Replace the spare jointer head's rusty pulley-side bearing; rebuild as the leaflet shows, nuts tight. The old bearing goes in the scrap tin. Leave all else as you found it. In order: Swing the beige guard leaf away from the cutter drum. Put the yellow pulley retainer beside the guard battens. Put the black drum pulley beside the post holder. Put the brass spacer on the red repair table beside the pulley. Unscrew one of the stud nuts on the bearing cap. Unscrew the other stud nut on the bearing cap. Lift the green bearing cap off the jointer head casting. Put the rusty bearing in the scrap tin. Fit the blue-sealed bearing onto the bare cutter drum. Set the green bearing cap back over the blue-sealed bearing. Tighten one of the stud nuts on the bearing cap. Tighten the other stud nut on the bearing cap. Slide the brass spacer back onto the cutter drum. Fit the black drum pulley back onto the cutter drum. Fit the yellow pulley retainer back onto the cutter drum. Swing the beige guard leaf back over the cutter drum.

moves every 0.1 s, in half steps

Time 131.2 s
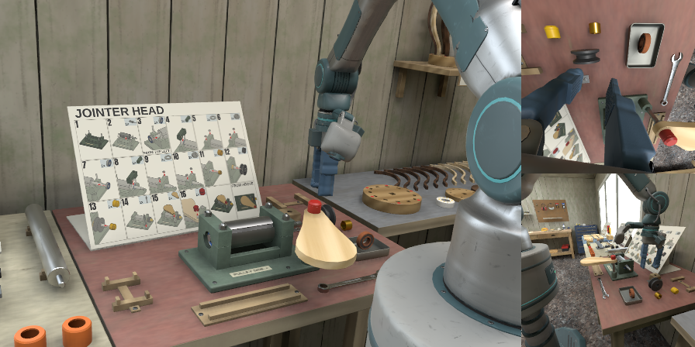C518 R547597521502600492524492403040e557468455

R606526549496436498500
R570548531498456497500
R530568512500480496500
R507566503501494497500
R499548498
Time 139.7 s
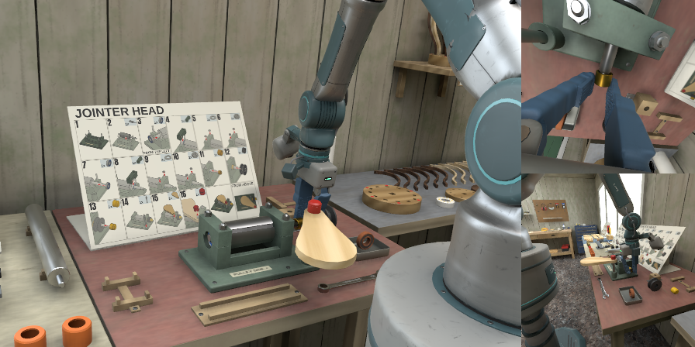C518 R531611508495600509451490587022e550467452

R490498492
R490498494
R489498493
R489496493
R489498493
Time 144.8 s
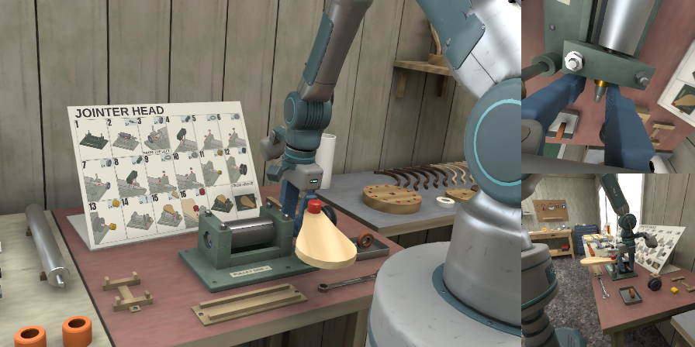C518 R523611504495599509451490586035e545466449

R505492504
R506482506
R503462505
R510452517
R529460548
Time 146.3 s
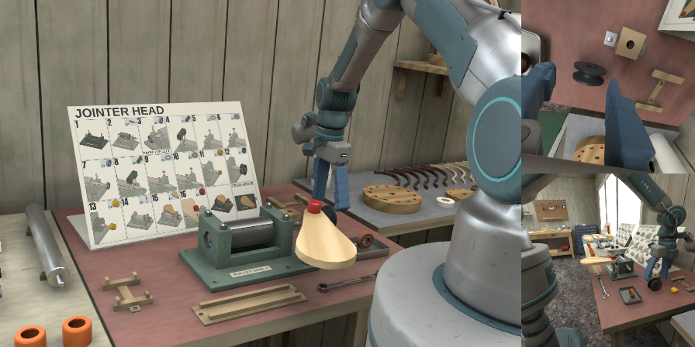C518 R544608541497600504451495587075e559483464

hold
hold
hold
hold
R498518497
R497538495
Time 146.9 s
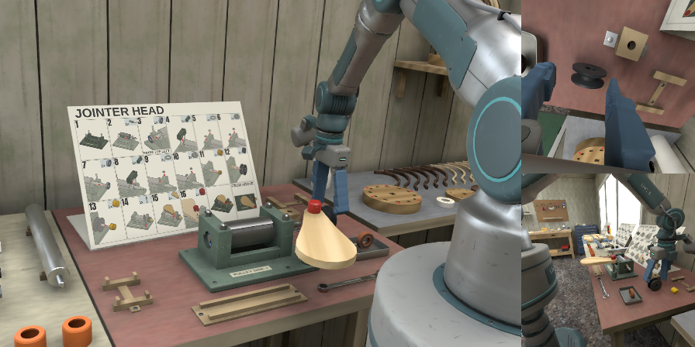C518 R544612541497600505451495587075e559485465

R497544495
R498536497
R501526495
R503514493
R501504495
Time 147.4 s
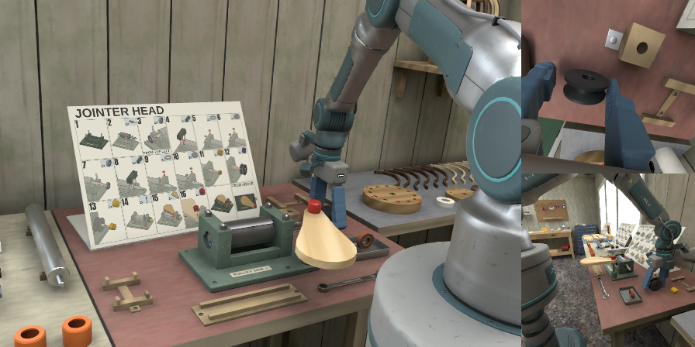C518 R544620540497600505451495587075e558490467

R500500496
hold
R500498496500500500471
hold
hold
hold
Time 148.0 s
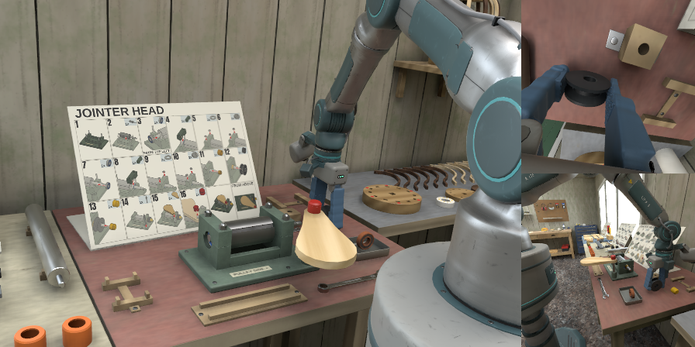C518 R544620540497600505451494587060e558490467

hold
hold
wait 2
R498468497
R496444489
R481446456
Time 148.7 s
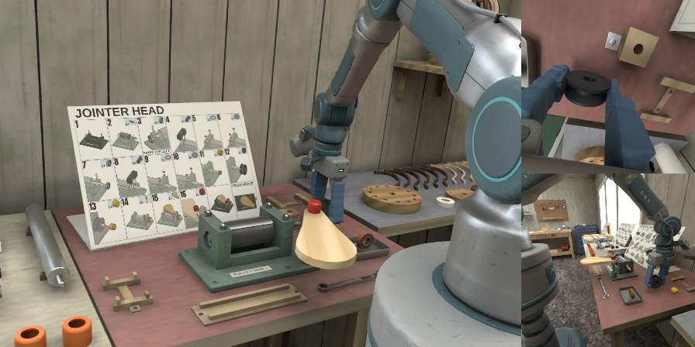C518 R544614539497600505451494587059e558486465

R463472419
R451492399
R449502395
R458504418
R470502446
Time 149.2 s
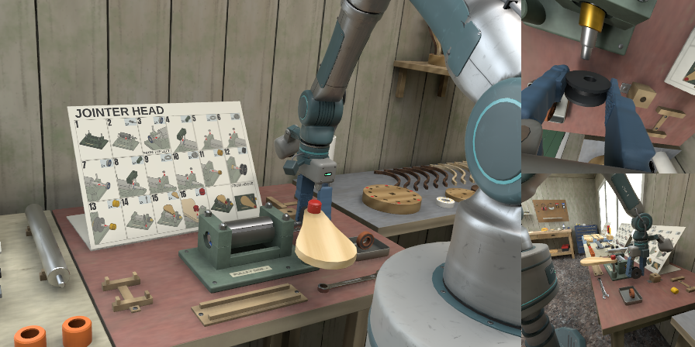C518 R532612516498600506451494587059e551472456

R484500473
hold
R501496497
hold
hold
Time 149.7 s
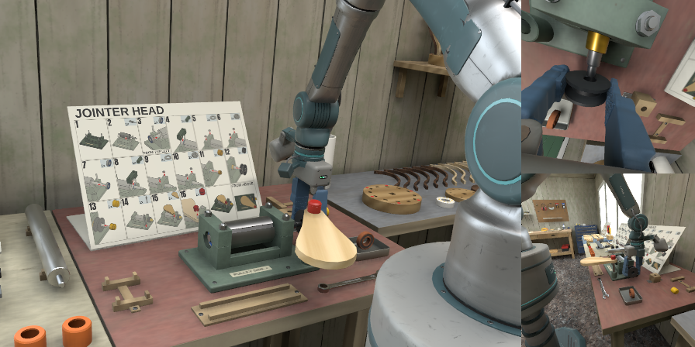C518 R530613513497600505451495587059e549471455

hold
R498496497
R494496494
R490496492
R489498490
R490498492
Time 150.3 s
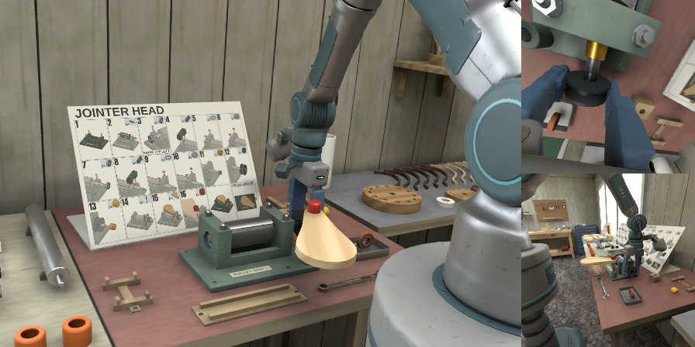C518 R528613511497600505451495587059e548471454

R490496492
R490496492
R489496493
R489496493
R490496492
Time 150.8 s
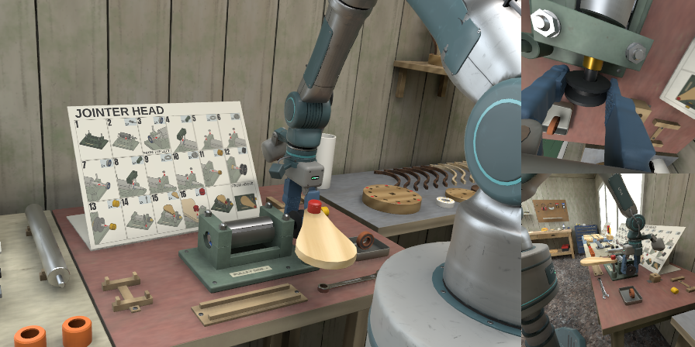C518 R526612510497600505451495587059e546471453

R490496492
R490498492
R490498492
R490498492
R489498493
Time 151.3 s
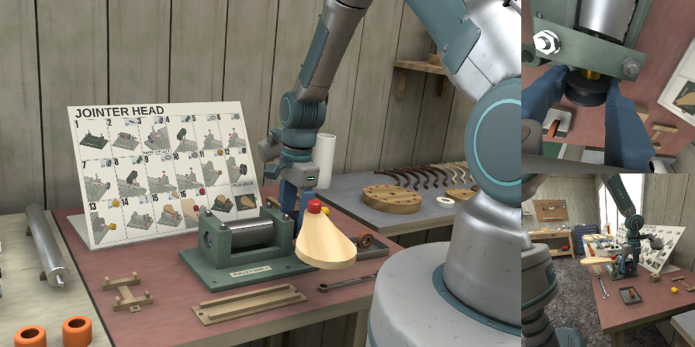C518 R523612508497600505451495587059e545470453

R489498493
R490498492
R490498492
R493498492
hold
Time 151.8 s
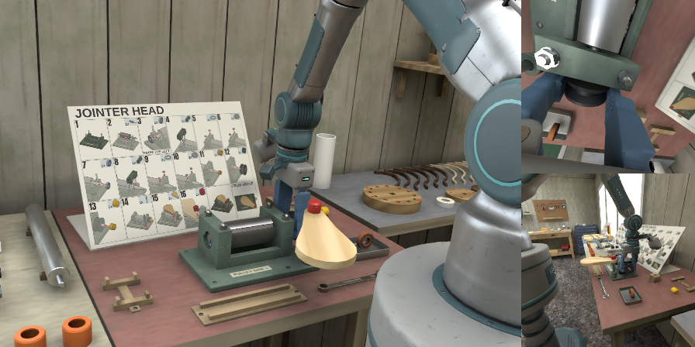C518 R521612507497600505451495587059e543470452

hold
R499498498500500500512
hold
hold
hold
hold
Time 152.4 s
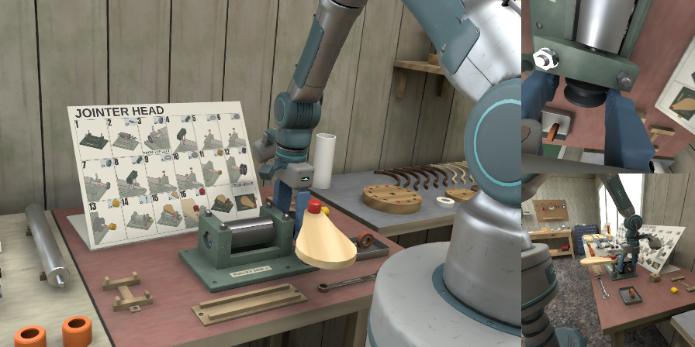C518 R521613507497600505451495587071e543470452

R503494501
R503486505
R502464503
R500438500
R501418497
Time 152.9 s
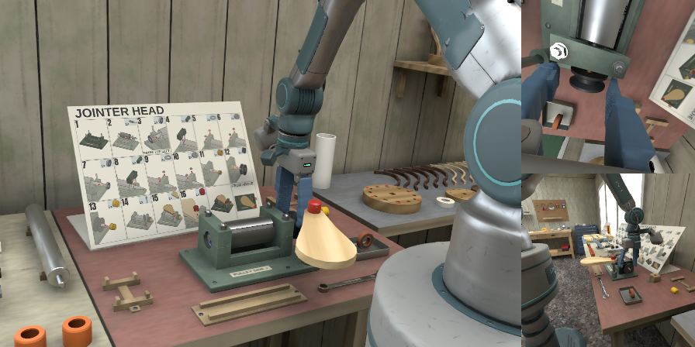C518 R521603508497600505451494587071e545466449

R507422508
R523456538
R539494570502498499500
R552524590503498501500
R557536596504500502471
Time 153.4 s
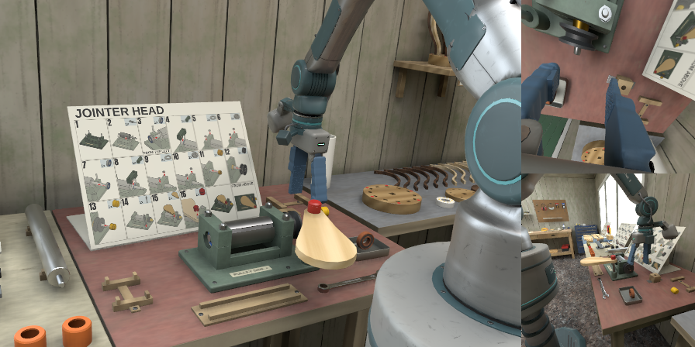C518 R530599524497600506450494586071e550466452

R559542600
R559542600504500502500
R558542601505500501500
R556538594505500501500
R547532579505500501500
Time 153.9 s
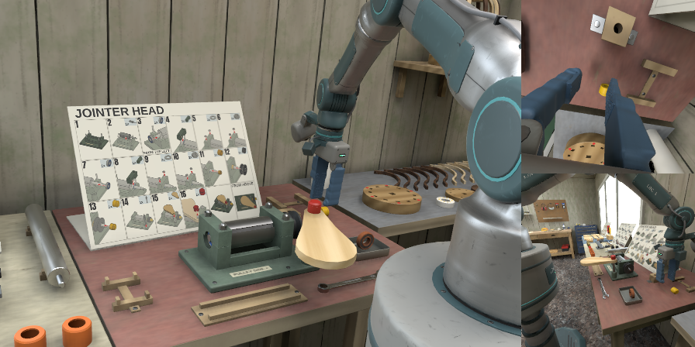C518 R546610551495600507450491586042e560489467

R535526563
R521514539
R511506519
hold
R500500500
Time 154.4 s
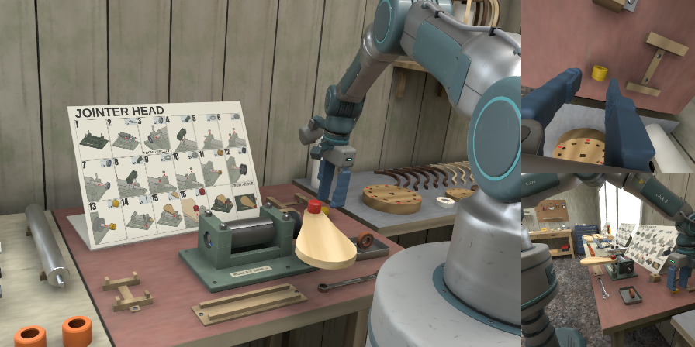C518 R550614559495600509450490586042e563501471

R499498498
hold
hold
hold
R499514498
R499530498
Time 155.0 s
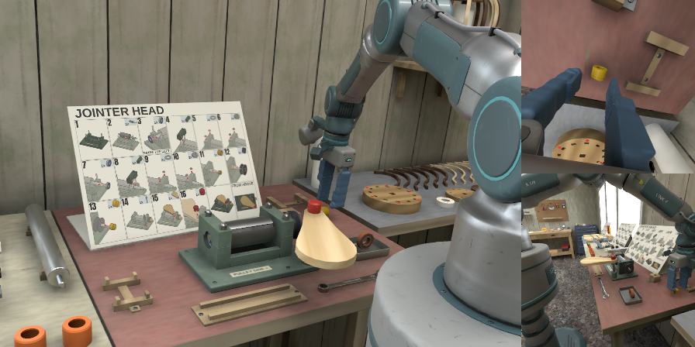C518 R550615559495599509450490586042e563502471

R499534498
R501526497503500501500
R501516495
R502510492
R501504495
